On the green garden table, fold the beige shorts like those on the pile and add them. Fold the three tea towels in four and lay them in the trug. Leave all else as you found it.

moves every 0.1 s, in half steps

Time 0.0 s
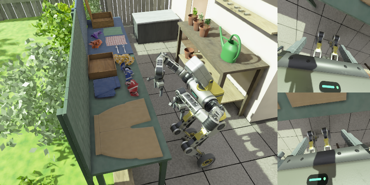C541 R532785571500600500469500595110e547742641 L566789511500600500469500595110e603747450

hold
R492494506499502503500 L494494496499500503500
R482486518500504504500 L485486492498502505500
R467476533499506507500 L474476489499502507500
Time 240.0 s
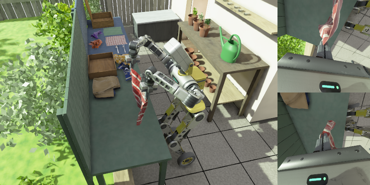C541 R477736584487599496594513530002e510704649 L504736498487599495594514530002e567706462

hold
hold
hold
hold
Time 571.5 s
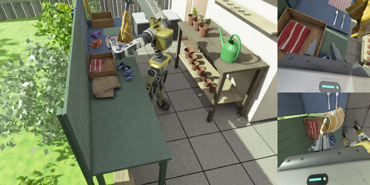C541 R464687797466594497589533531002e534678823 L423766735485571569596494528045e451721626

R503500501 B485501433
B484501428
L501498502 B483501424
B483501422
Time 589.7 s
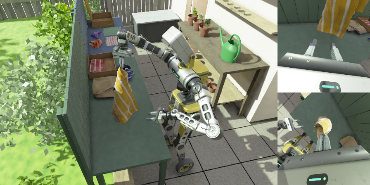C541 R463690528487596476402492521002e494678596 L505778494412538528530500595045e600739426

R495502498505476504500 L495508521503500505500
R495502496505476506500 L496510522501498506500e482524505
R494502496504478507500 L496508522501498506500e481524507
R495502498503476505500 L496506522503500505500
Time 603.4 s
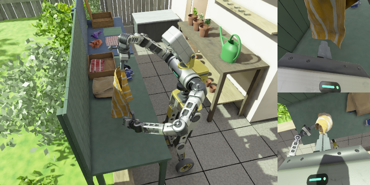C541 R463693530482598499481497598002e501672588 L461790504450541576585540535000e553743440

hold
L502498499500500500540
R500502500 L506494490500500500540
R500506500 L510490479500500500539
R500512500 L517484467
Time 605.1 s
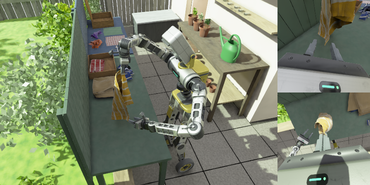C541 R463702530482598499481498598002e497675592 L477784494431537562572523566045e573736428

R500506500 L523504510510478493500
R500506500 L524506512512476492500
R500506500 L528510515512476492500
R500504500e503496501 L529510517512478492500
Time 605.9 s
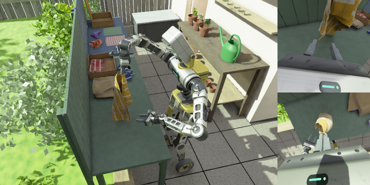C541 R463704530482598499481497598002e497675593 L489788501417538541546503589045e579741428

L519510515507488496500
L511506508504494498500
hold
R500500500
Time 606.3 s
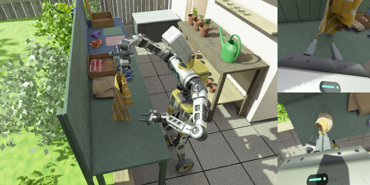C541 R463704530482598499481497598002e497675593 L491789503415538538541500591045e579743429

hold
hold
hold
hold
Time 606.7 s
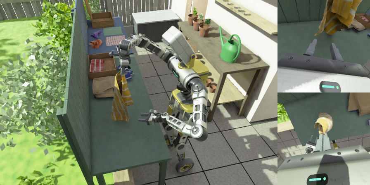C541 R463704530482598499481497598002e497675593 L491789503415538538541500591045e579743429

hold
hold
hold
hold
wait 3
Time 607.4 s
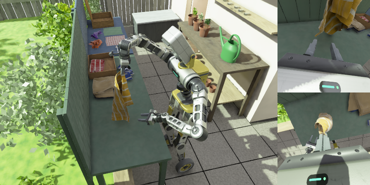C541 R463704530482598499481497598002e497675593 L491789503415538538541500591045e579743429

hold
hold
hold
hold
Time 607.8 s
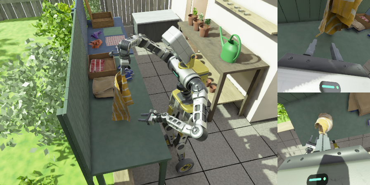C541 R463704530482598499481497598002e497675593 L491789503415538538541500591045e579743429

hold
hold
hold
L490504498496504502505
L480508497494510505500
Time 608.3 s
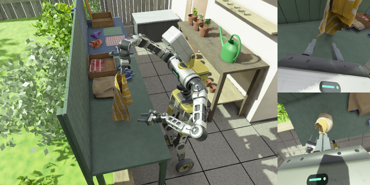C541 R463704530482598499481497598002e497675593 L490790503416537539543502590050e579743429

L470512493491518509500
L464514491489524510500
L462516492487526509500
L463518494488524511500
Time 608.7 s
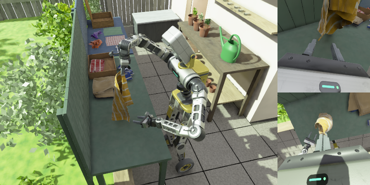C541 R463704530482598499481497598002e497675593 L482793501421535550557513581050e576745430

L466518495488524511500
L470520493487524509500
L470518498488522508500
L469520505490516507500
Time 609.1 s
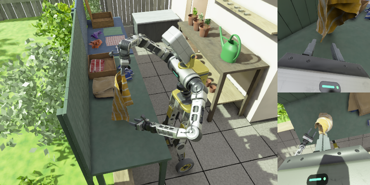C541 R463704530482598499481497598002e497675593 L475797500428535560569524569050e574751433

L465518520496510505500
L464518530
L470514529
L479510520
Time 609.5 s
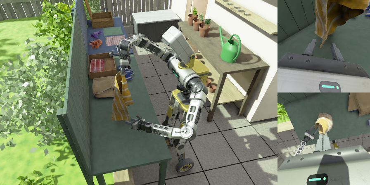C541 R463704530482598499481497598002e497675593 L468801506429534562570526566050e567756439

L488506508
hold
hold
L500498500500500500482
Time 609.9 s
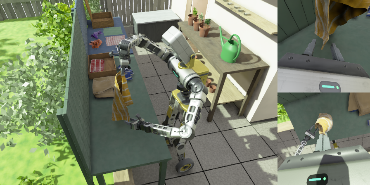C541 R463704530482598499481497598002e497675593 L467801506429534562570526566050e565757440

hold
L500500500
hold
L500500500500500500483
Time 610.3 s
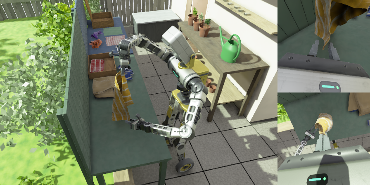C541 R463704530482598499481497598002e497675593 L467801506429534562570526566018e565757440

hold
L500500500500500500485
hold
hold
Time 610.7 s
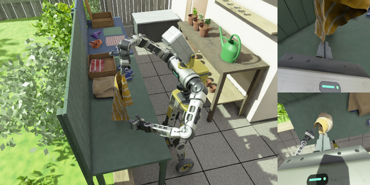C541 R463704530482598499481497598002e497675593 L467801506429534562570526566002e565757440

hold
hold
hold
hold
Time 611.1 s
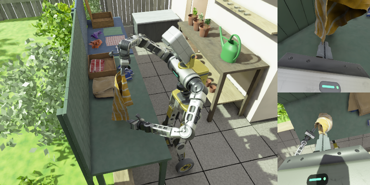C541 R463704530482598499481497598002e497675593 L467801506429534562570526566002e565757440

hold
hold
hold
hold
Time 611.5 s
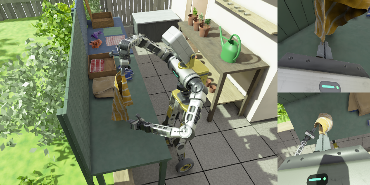C541 R463704530482598499481497598002e497675593 L467801506429534562570526566002e565757440

hold
hold
hold
hold
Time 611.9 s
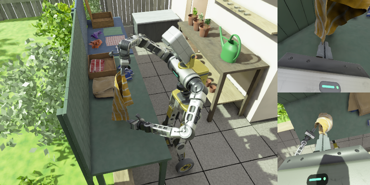C541 R463704530482598499481497598002e497675593 L467801506429534562570526566002e565757440

R500500500502496499500 L502498499502494499500
R503500501503492501500 L507494496505488497500
R504500500503486501500 L512488492506480495500
R507500501503484501500 L512484489510476493500
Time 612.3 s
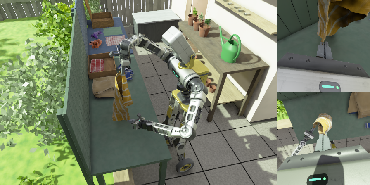C541 R464704530482598500474496596002e497675593 L469799505424534555563521575002e566754438

R507502501503482501500 L515484486512474492500
R507502501503480501500 L516484483512474492500e505472484
R507500501504480500500 L518482482512474492500e503472485
R509500500505480502500 L517480480512472492500e507478487
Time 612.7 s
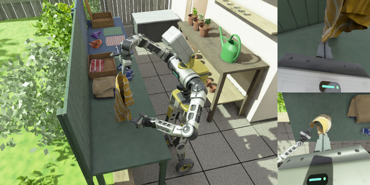C541 R465704530482598500460493591002e497675594 L473796502416535542548510587002e567748434

R509502500505480502500 L518480477510472493500e510482488
R509502500504480500500 L518480477510474493500e511484490
R510504502504480500500 L518480477507480492500e510478488
R512504501504480500500 L519478477502486490500
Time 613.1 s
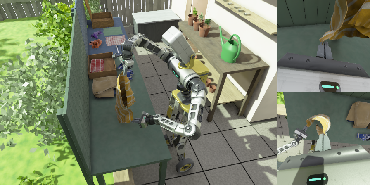C541 R467705530481598500447490584002e496675595 L477791497412538529533503594002e569743431

R512504501505480502500 L522478473491496487500
R512506501505478502500 L525478474483508484500
R513510500506478499500 L526476471480512483500
R513510500506480499500 L526476468480512483500
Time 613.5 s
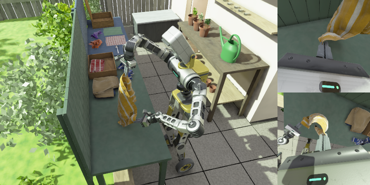C541 R470706530481598501434486574002e496676596 L482786490419551528538510592002e571731427

R513512500507480501500 L526476467483512484500
R514512502505480502500 L523474466483512484500
R516512501504480500500e501498506 L523474466480512483500
R514512502506480499500 L523474466480512483500e514426502
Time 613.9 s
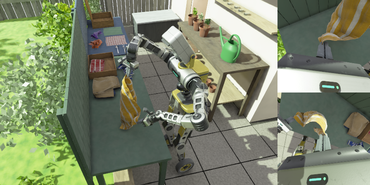C541 R473709530480598503424483563002e496676597 L487781483428564527548517586002e574714426

R515514499506480499500 L523474466480512483500e514430506
R515516499506480499500 L523472466480512483500e514432509
R513516500506480499500 L522472468478512484500e513434511
R516514501506480499500e503496501 L522472468477514482500e514444513
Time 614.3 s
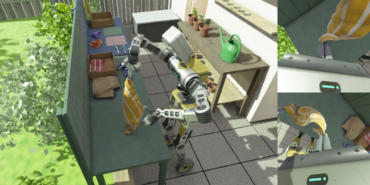C541 R476713530480598504416481550002e495677597 L492775476439576522557523578002e578700427

R516516501506482499500e510488502 L521474467479514481500e516460510
R515516499508482498500e506490499 L520472469480514483500e518476504
R515516499508482498500 L521474471479514481500e518488500
R515518499508482498500 L520472469479514481500e515498499
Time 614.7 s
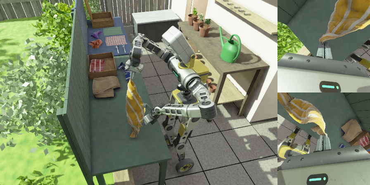C541 R480716530480598507410479537002e496676597 L497769469452586516568526568002e582694429

R518520500506480499500 L519472468478514484500e513502498
R517520498506480499500 L519472468478514484500e508504498
R515520499507482496500 L519474468479512481500e504502498
R515522499507482496500 L520474465479512481500e502502499
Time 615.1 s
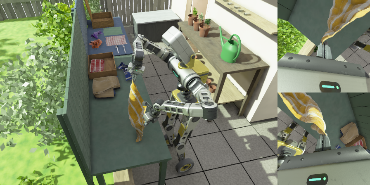C541 R483720530481598509405479523002e495677596 L501763462464593506578526557002e584694428

R517524498508482498500 L519474463480514483500e502502499
R517524498508482498500 L521476462480514483500e501506497
R517526498509482495500 L519476459478512484500e501506497
R516530496508484494500 L518476457480512483500e501506497
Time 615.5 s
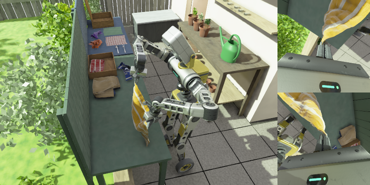C541 R487726530482597513402481509002e494679595 L506757453476597494586524545002e585696428

R518532495508484494500 L519476454480512483500e499508498
R518534495508486494500 L522478455481512485500e501508497
R518534495506486495500 L519478454481512485500e502502499
R518536495506486495500 L519478454481512485500e501494502
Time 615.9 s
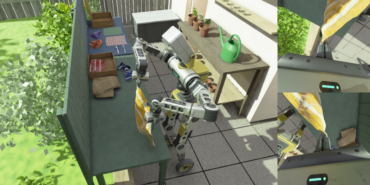C541 R491733528484597516401484497002e493682592 L510752443486598483592519534002e585697427

R518538495508484494500 L519478454481510485500
R518538495508484494500 L518478452481510485500
R517538494508486494500 L518480452483512484500
R515538494506488495500 L517482455484512486500
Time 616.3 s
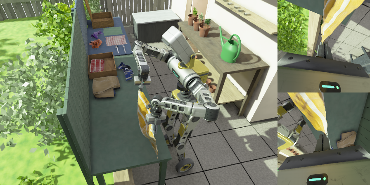C541 R494742527487597521402490486002e491686588 L514748433495596471596512524002e585696428

R512532496505490497500 L514484461486508489500
R510522497504492498500 L510488472489506492500
R505512497 L506494486
R502504499502498499500
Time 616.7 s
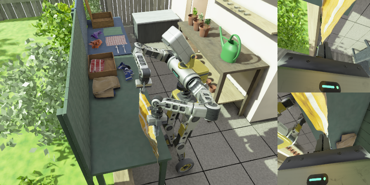C541 R496746527487597522402491481002e491688586 L516746428498594465598509520002e586695428

L500500500499500498500
hold
hold
hold
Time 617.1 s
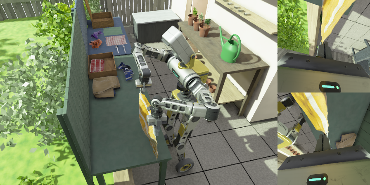C541 R496746527487597523402491481002e491688585 L516746428499594465598509520002e586695428

hold
hold
hold
hold
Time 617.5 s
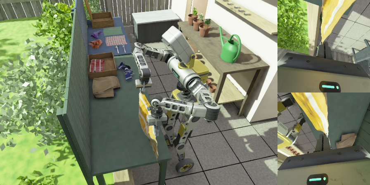C541 R496746527487597523402491481002e491688585 L516746428499594465598509520002e586695428

hold
hold
hold
R499504503499500498500 L499508498
R496510505500500496500 L496518497501502497500
